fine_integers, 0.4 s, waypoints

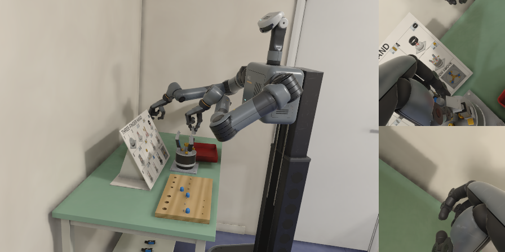R 527 -479 169, -1 0 -100, 94 -33 -1, 7, tips 17 30 107, 25 63 109, 6 44 75, -13 40 67. L 358 -177 212, -3 6 -100, -87 50 5, 4, tips 16 -32 123, 25 -59 125, 6 -45 63, -14 -43 56. Base. Camera 692 1313 679, -20 -94 -29, -98 18 8
52705,-47892,16915,-25585,-18084,118,695,1698,2979,10731,2542,6293,10858,560,4354,7460,-1312,4043,6662,35814,-17715,21220,-15696,27127,973,394,1618,-3156,12337,2456,-5900,12537,560,-4500,6332,-1359,-4313,5627,0,0,0

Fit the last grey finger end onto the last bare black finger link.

52716,-47886,16916,-25585,-18086,121,623,1692,2988,10730,2475,6220,10950,560,4355,7471,-1314,4042,6672,35827,-17738,20505,-15706,27138,943,0,1936,-4276,12028,2363,-4585,12067,560,-4410,6325,-1338,-4226,5621,3,2,0
